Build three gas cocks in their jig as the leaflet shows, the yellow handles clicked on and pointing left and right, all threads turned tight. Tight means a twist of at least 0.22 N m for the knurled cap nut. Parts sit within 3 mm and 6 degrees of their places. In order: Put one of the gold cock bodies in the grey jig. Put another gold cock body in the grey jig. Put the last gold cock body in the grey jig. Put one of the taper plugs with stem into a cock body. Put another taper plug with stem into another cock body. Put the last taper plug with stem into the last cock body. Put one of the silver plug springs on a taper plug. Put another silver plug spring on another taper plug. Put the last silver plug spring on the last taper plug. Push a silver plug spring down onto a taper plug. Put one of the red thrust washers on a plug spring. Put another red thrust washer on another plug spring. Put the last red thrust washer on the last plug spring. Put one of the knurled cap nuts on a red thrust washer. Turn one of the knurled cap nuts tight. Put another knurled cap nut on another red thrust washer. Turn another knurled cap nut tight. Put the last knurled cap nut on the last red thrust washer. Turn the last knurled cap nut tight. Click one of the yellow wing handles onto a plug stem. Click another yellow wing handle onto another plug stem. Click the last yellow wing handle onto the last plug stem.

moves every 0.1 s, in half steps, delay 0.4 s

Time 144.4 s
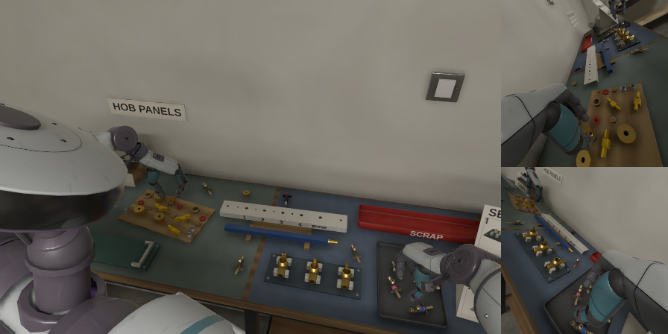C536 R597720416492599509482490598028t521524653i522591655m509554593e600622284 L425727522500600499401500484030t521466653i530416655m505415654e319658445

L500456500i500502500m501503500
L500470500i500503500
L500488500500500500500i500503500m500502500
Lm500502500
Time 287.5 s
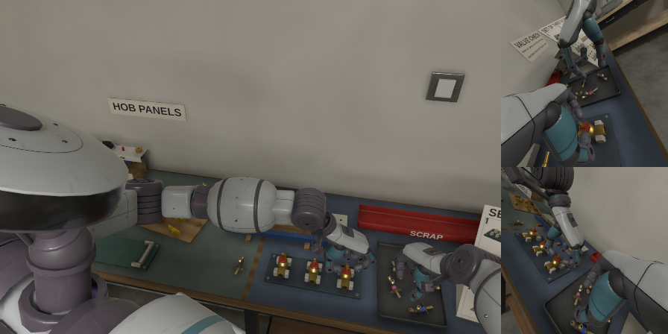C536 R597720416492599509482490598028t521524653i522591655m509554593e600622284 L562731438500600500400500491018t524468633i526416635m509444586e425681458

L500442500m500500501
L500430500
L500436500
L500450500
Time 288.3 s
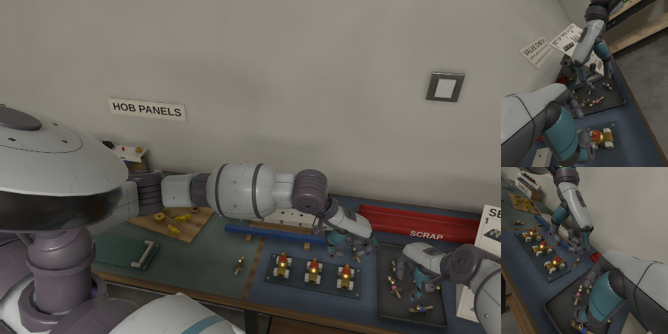C536 R597720416492599509482490598028t521524653i522591655m509554593e600622284 L562716438500600500400500491017t524468633i526416635m509446593e426675460

hold
hold
Lt500503505i499495507m500500505
Lt500515515i501481517m499494527
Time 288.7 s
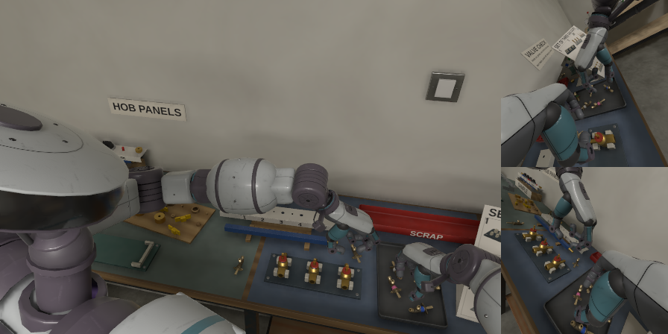C536 R597720416492599509482490598028t521524653i522591655m509554593e600622284 L562713438500600500400500491017t524468633i526416635m509446593e426674461

Lt499532520i503466519m498465553
Lt502536514i505464511m498435554
Lt499532504i507474502m499437535
Lt498517498i506488498m504459509
Lt497508498m503479500
Lt498503499m502490499
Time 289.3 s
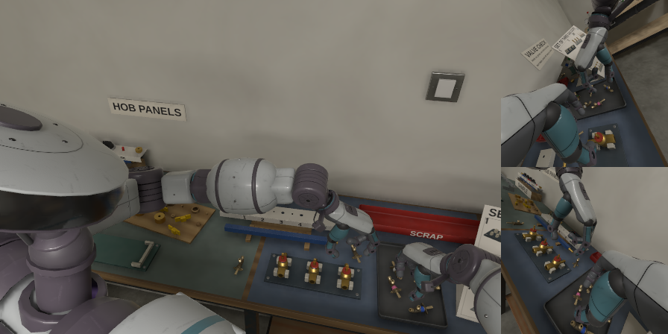C536 R597720416492599509482490598028t521524653i522591655m509554593e600622284 L562713438500600500400500491060t524489652i527389655m506430634e426674461

hold
hold
hold
hold
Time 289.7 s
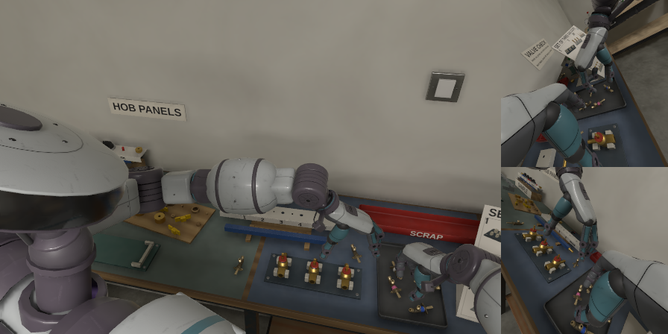C536 R597720416492599509482490598028t521524653i522591655m509554593e600622284 L562713438500600500400500491119t522513652i533373655m509373655e426674461

L477500514500496500500t500491502i500502500m500503500e474494511
L450500532500492500500t500488502i500505500m500507500
L421500550500488500500t499486501i500508499m500510500
L402500559498486499500t499488500i501505498m500511500
L393500566498484499500t499490500m500511500e388496519
L393502566500484500500t500490500i501503499m500511500e387490516
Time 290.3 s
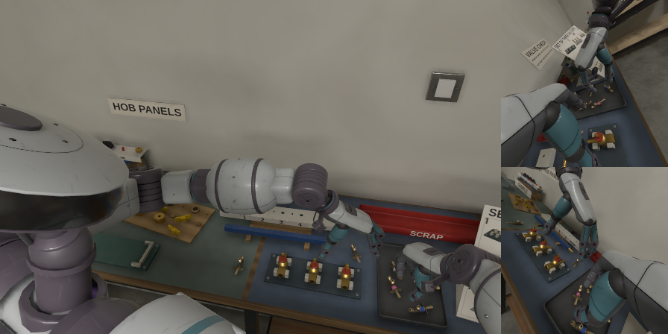C536 R597720416492599509482490598028t521524653i522591655m509554593e600622284 L561713439500600500401500490119t522513652i533374655m509370654e425673462

L395500565500484500500t500489500i500507500m500511500e391488512
L396502563499484502500t500489500i500510500m500511500e392488505
L395500565499484502500t500490500i500511500m500511500e394482500
L395500567499484502500t500491500i500511500m500511500e396478496
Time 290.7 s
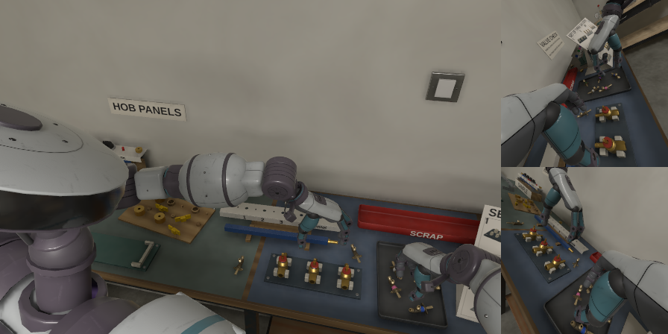C536 R597720417492599509482490598028t521524653i522591655m509554593e600622284 L542713451500600500402500480093t521496653i534384655m509383654e405673466

L395502565499484502500t500492500i500511500m500511500e395478492
L395504565499484502500t500493500i500511500m500505500e397476488
L395500565500484500500t500499500i500505500m500505500e398470486
L395502565500484500500t500498500i500505500m500504500e399468482
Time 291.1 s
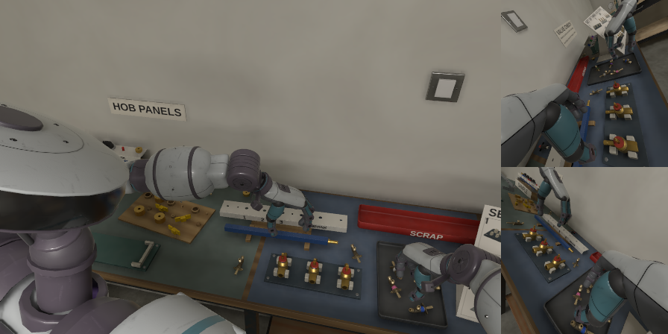C536 R597720416492599509482490598028t521524653i522591655m509554593e600622284 L520713464501600500405501469068t521484653i534394654m509397654e382670467

L395502565499484502500t500500499i500501500m500502500e405466478
L395498567499484502500t501494499i500504500m500503499e408460475
L394500564500484500500t500499500i500502500m500501500
L394504564500484500500t500496500i500502500m500502500
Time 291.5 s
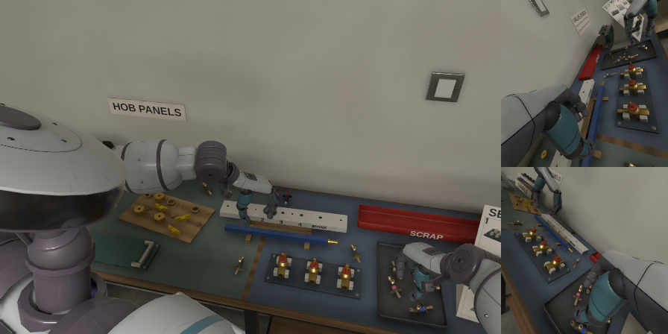C536 R597720417492599509482490598028t521524653i522591655m509554593e600622284 L498713477501600500409501458049t521476653i534406655m509406654e359665464

L395500565500484500500t500501500m500500501
L395500565499484502500t500501500
L395502565499484502500
L395502565500484500500
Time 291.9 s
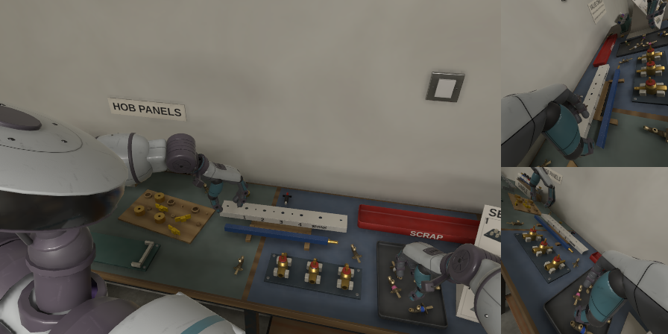C536 R597720416492599509482490598028t521524653i522591655m509554593e600622284 L475713491500600500415500448043t522473653i534410655m509410654e340658459

L395500565500484500500e442452468
L394502564500482500500e449450471
L395500565500482500500e454458470
L396506563500484500500
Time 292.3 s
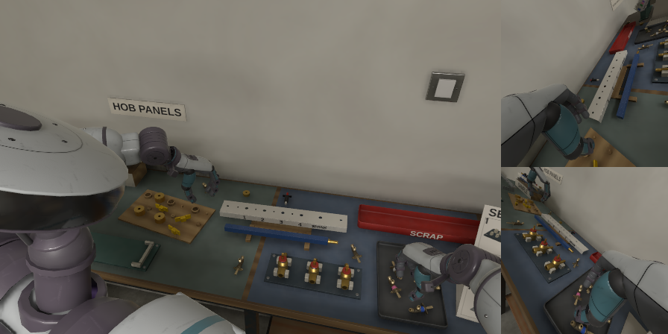C536 R597720416492599509482490598028t521524653i522591655m509554593e600622284 L453713504500600500421500438044t521474653i534410655m509410655e325650452

L401520561502486501500
L411538554502488501500
L443556535499490502500
L473560517
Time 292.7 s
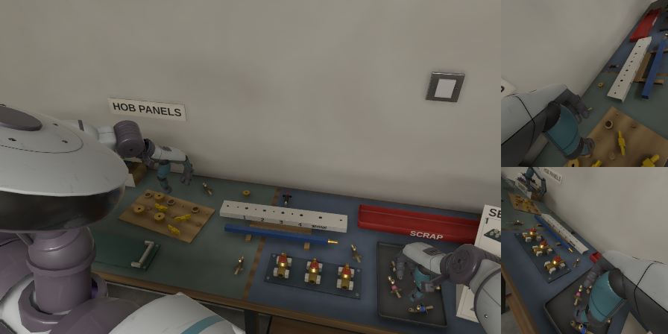C536 R597720416492599509482490598028t521524653i522591655m509554593e600622284 L431713517501600500430500429044t521474653i534410655m509410655e313640445

L496548505
L500526500
L501508498
hold
